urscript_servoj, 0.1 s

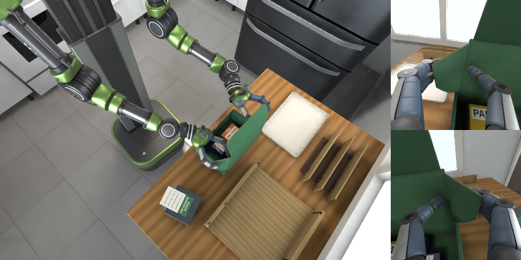R joints -28 9 65 124 -17 -31, 668 54 184, 99 3 -14, 3 -100 0, 47, tips 0 -31 145, 12 32 147, -12 33 146. L joints 20 -3 80 94 -48 -7, 637 316 184, 97 21 -14, 21 -98 0, 47, tips 0 31 146, 12 -31 146, -12 -34 147. Torso joints 817. Base. Camera 778 -176 993, -30 26 -92, 65 76 0
servoj([-0.4912, 0.1602, 1.1373, 2.1556, -0.2916, -0.5398]) # right
rq_move(161) # right
set_thumb([0.000, -0.031, 0.145]) # right
set_index([0.012, 0.032, 0.147]) # right
set_middle([-0.012, 0.033, 0.146]) # right
servoj([0.3470, -0.0488, 1.3877, 1.6325, -0.8345, -0.1227]) # left
rq_move(161) # left
set_thumb([0.000, 0.031, 0.146]) # left
set_index([0.012, -0.031, 0.146]) # left
set_middle([-0.012, -0.034, 0.147]) # left
set_torso([0.817])
set_base([0.000, 0.000, 0.0000])

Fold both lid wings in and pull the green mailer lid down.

servoj([-0.5124, 0.1349, 1.1701, 2.0179, -0.3425, -0.4135]) # right
rq_move(165) # right
set_thumb([0.000, -0.032, 0.145]) # right
set_index([0.012, 0.030, 0.146]) # right
set_middle([-0.012, 0.028, 0.146]) # right
servoj([0.3403, -0.0792, 1.4101, 1.6255, -0.9144, -0.1351]) # left
rq_move(166) # left
set_thumb([0.000, 0.032, 0.146]) # left
set_middle([-0.012, -0.028, 0.146]) # left
set_base([0.000, 0.000, -0.0002])
